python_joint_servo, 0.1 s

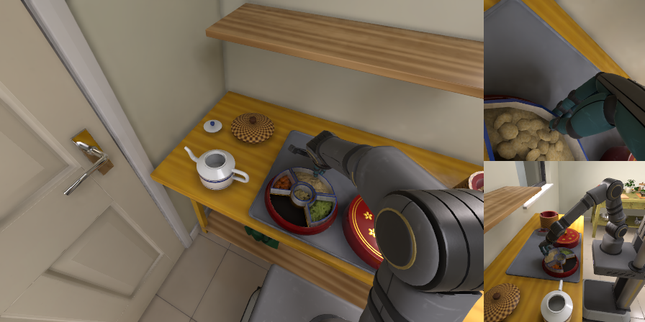R joints -32 18 -5 110 -38 35 73, 480 158 868, -10 1 -100, 95 -30 -10, 0, tips 12 32 105, 18 44 106, 4 45 105. Torso joints 473. Base. Camera 7 193 1439, 56 28 -78, 45 -89 0
arm.servo_j([-0.554, 0.314, -0.083, 1.928, -0.665, 0.615, 1.274])
arm.gripper.move(0.000)
arm.move_thumb(0.012, 0.032, 0.105)
arm.move_index(0.018, 0.044, 0.106)
arm.move_middle(0.004, 0.045, 0.105)
torso.move(0.473)
base.move(0.000, 0.000, 0.000)

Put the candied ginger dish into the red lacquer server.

arm.servo_j([-0.547, 0.292, -0.075, 1.918, -0.644, 0.641, 1.245])
arm.gripper.move(0.003)
arm.move_thumb(0.012, 0.031, 0.104)
arm.move_index(0.018, 0.045, 0.105)
arm.move_middle(0.004, 0.048, 0.105)
